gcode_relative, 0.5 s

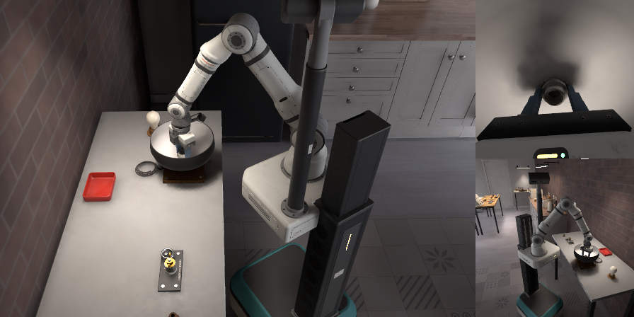R 399 311 79, 0 0 -100, -100 -9 0, 51. Base. Camera -765 840 1191, 62 -42 -67, -54 -84 2

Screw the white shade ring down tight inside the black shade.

G91 G1 X-0.3 Y0.0 Z-0.4 A0.0 B0.0 C-57.3 S41.0
